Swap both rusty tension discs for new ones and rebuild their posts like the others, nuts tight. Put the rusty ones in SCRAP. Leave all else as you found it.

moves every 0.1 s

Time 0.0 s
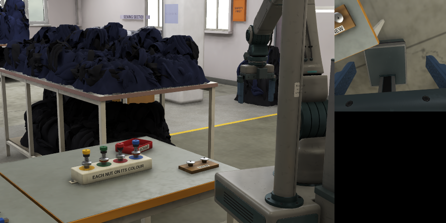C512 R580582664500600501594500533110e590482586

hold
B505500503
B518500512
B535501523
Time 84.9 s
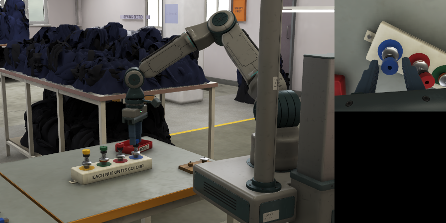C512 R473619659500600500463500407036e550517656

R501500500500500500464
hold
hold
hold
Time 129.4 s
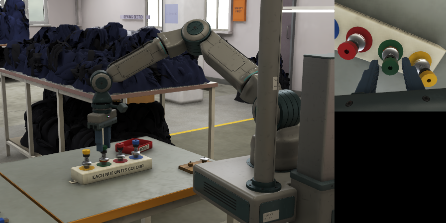C512 R447619639500600500448500415036e527524646

R501500500500557501500
R500500500501557501500
R500499500501558500500
R500499500500558500500
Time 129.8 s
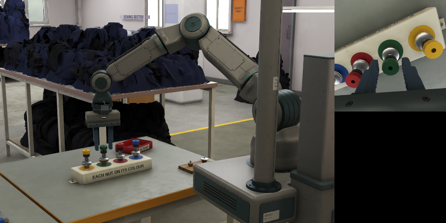C512 R448619639500600500402500478036e526519640

R500500500500558500500
R500500500500557500500
R500500500500557500500
R500499500501558500500
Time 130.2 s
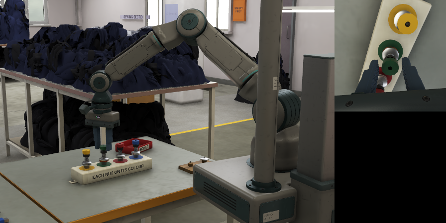C512 R447619639500600500417500555036e523516633

R500499500501558500500
R500500500500557500500
R500500500500557500500
R500500500501558500500
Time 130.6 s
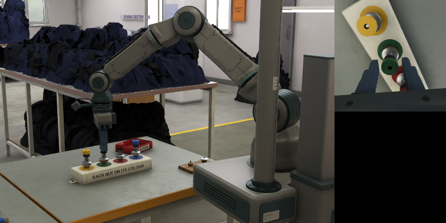C512 R447619639500600500483500598036e521513626

R500499499501558500500
R500500500500557500500
R501500501500557500500
R500500500501558500500
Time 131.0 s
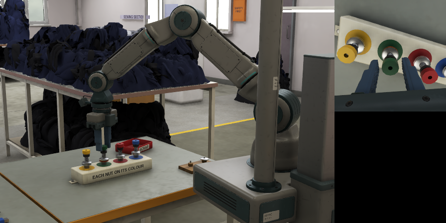C512 R447619639500600500559500581036e518512619

R500500499501558500500
R500500500501557501500
R501500501500557501500
R501500500500557500500
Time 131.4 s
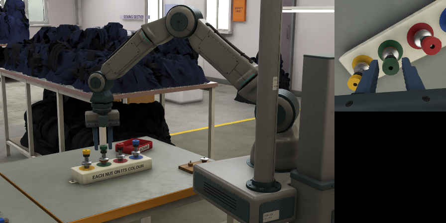C512 R447619639500600500597500523036e515511612

R501500500500558500500
R500500500501558500500
R500500500501558500500
R500500500500557500500
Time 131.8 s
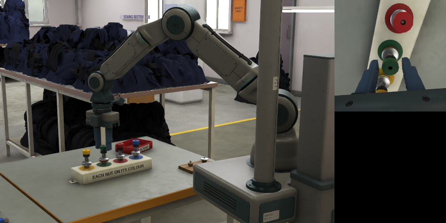C512 R447619639500600500578500437036e513512605

R500500500500557500500
R501500500500557500500
R501500500501558500500
R501500500501558500500
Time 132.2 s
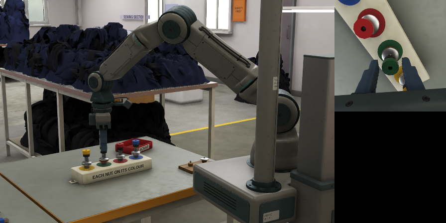C512 R447619639500600500519500402036e510513598

R500500500500545500500
R500500500500524500500
hold
hold
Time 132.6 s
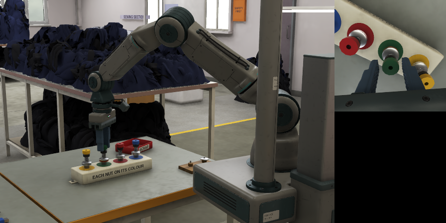C512 R447619639500600500467500405036e508515594

R501500500500499500464
hold
R500500500
hold
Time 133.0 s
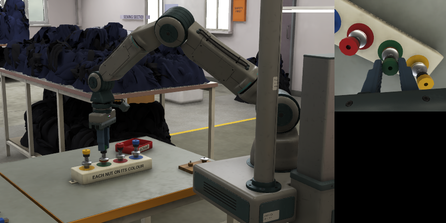C512 R447619639500600500468500405024e508514595

R500500500500488500500
R500500500500467500500
R500500500500450500500
R500500500499443500500
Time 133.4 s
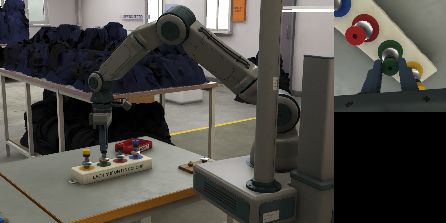C512 R447619639500600500496500400024e510513598

R500500500499442500500e509495521
R500500500499442500500
R500500500499442500500
R500499500499442500500
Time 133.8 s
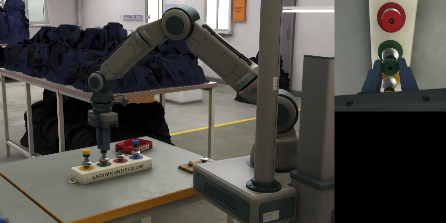C512 R447619639500600500577501436024e513512605

R500499500499443499500
R500499500499443499500
R500499500499443499500
R500499500499442500500
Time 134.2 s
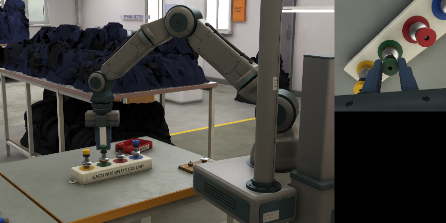C512 R447619639500600500599500511024e516511612

R500499500499442500500
R500499500500442499500
R500499500500443500500
R500499500499443500500
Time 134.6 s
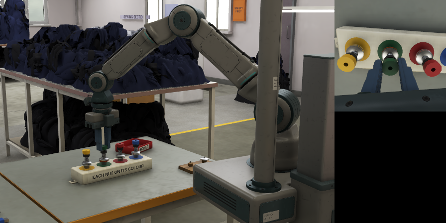C512 R447619639500600500568500573024e518511619

R500499500499442499500
R500499500500442499500
R500499500500442500500
R500499500499443500500
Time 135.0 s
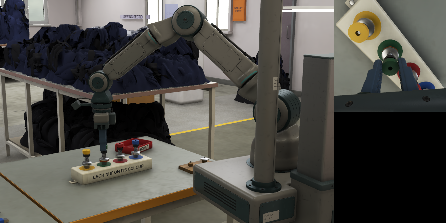C512 R447619639500600500485500599024e521513626

R501499500499443500500
R501499500499443500500
R501499500500442500500
R501499500500442500500
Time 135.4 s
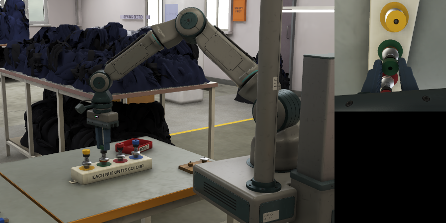C512 R447619639500600500425500566024e523515632

R500499500499442499500e507510520
R500499500500443499500
R500498500500443499500
R500497500500442499500
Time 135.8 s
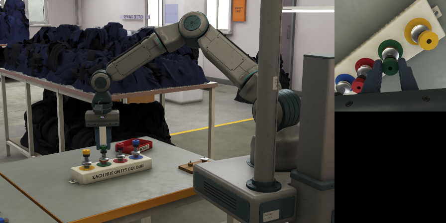C512 R447619639500600500402500481024e526519640

R500497501499442499500
R500496500499442499500
R500496500500443500500
R500495500500442500500
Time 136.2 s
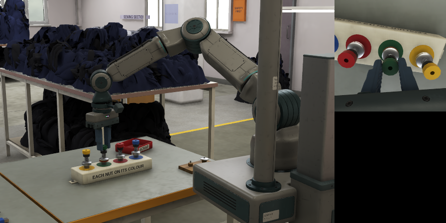C512 R448619639500600500446500416024e528523646

R500496500500454500500e505511513
R500500500499476500500
hold
R501500499500499500500
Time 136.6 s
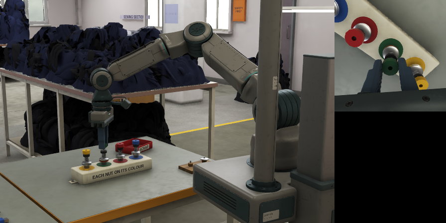C512 R447618639500600500485500401024e529526649

hold
R500500500
R500496500
R500492500500504500500
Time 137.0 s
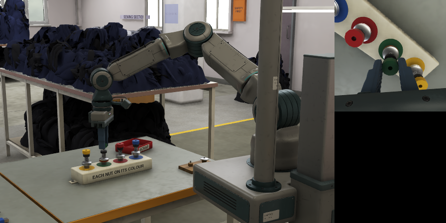C512 R448618639500600500485500401024e529526649

R501493500500523500500
R501497500500544500500
R500500500500556500500
R500500500500558500500
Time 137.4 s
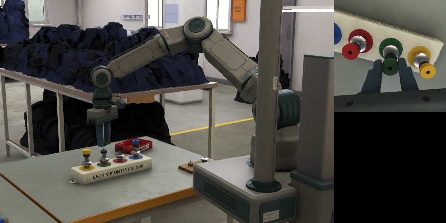C512 R448616639500600500439500421024e528522645

R500499500501558500500
R500499499501558500500
R500500499501559500500
R501500500500559501500
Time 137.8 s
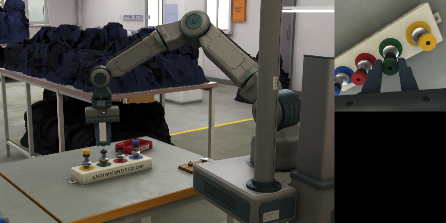C512 R448616639500600500402500480024e526517638

R501500500500559501500
R500499500500558500500
R500500500500558500500
R500500500501558500500
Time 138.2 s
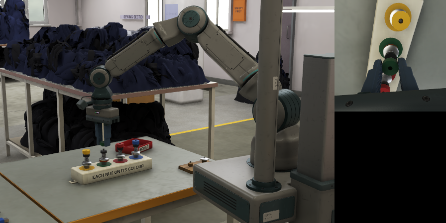C512 R447616639500600500425500566024e524513631

R501500500501559500500
R500499500500559500500
R500499500500559500500
R501500500500558500500
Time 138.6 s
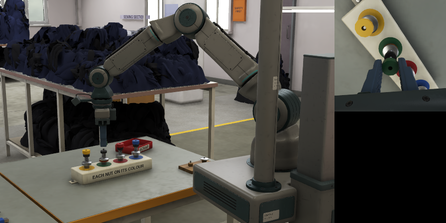C512 R448615639500600500497500600024e522511624

R500500499501558500500
R501499500501556500500
R507494498500542500500
R517491495500526500500
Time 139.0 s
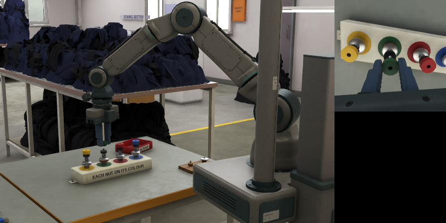C512 R448615639500600500565500576024e520509618

R532492489500516500500
R543499485500513500500
R547510484500509500500
R543522486
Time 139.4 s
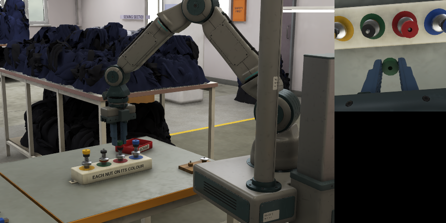C512 R464614634500600500579500562024e529500613

R530536490
R518547494
R507551497
R502548499
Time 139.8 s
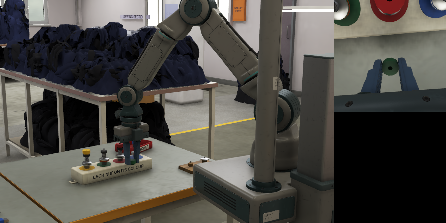C512 R473632631500600500579500561024e524503615

R500535500
R500522500
R500509500
R500503500
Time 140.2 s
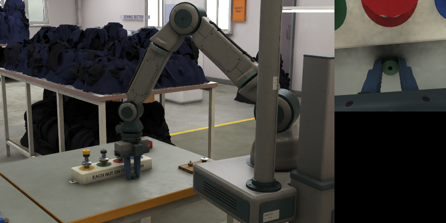C512 R473642631500600500579500561024e519510617

hold
hold
R500500500500500500514
hold
hold
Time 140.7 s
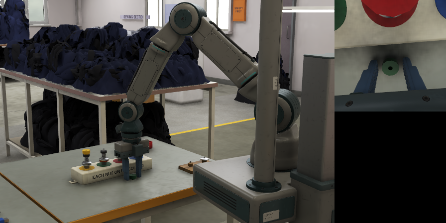C512 R473642631500600500579500561038e519510617

hold
R500497500
R500492500
R500479500500500500504
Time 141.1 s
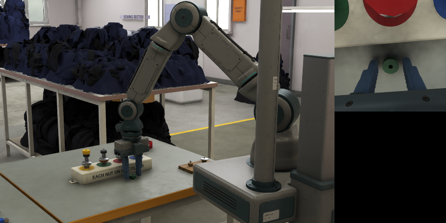C512 R472641631500600500579500561038e519509616

R500464501e522479497
R498452501
R494447503
R482451506
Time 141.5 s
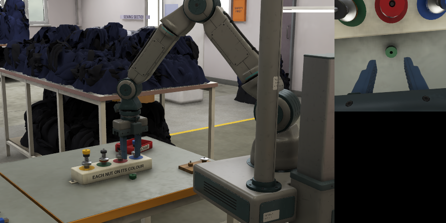C512 R471624631500600500579500561042e529500614

R467463511
R456478516
R450491517
R457500515
